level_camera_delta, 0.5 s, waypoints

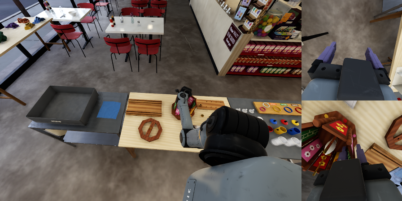R 259 854 532, 0 100 0, -78 0 -63, 30. L -176 731 -178, -17 98 7, 41 0 91, 94. Base. Head -66 55. Camera 1021, 0 82 57, 100 0 0

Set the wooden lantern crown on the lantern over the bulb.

R500482500500500500500 B500500500
